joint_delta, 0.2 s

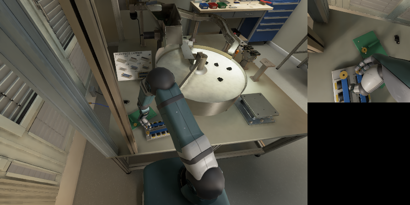R joints -24 53 104 23 -24, 451 175 84, -40 -44 -80, 54 59 -60, 41, tips 15 20 124, 25 76 125, 5 75 126. Torso joints 723. Base. Camera 14 167 918, 62 -5 -78, -8 -100 0

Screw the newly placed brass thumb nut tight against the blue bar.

R502496498506508504t500500500i498498500m497510501 B500500500
